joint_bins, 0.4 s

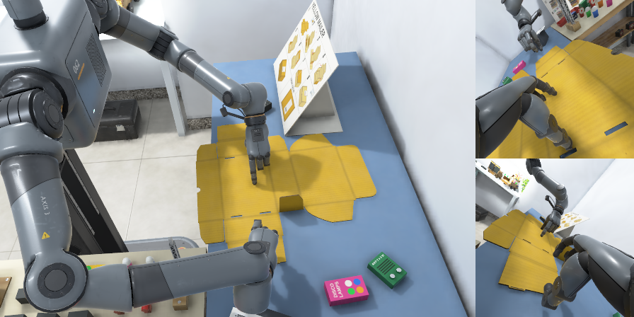R joints 10 62 -29 89 128 -55 -90, 474 -263 47, 11 40 -91, 24 88 41, 38, tips 17 9 114, 27 83 116, 6 44 75, -13 40 67. L joints 28 36 -52 97 68 -55 -42, 483 35 16, 1 -2 -100, -8 100 -2, 62, tips 16 7 124, 28 -98 126, 6 -44 68, -13 -42 60. Torso joints 760. Base. Camera 456 -792 932, -2 69 -72, 100 -5 -8

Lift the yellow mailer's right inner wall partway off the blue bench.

134 115 120 112 124 126 120 100 128 128 128 128 128 128 128 128 128 128 128 128 128 128 128 128 128 128 128 155 129 131 128 128 124 127 128 128 130 128 129 129 128 128 128 128
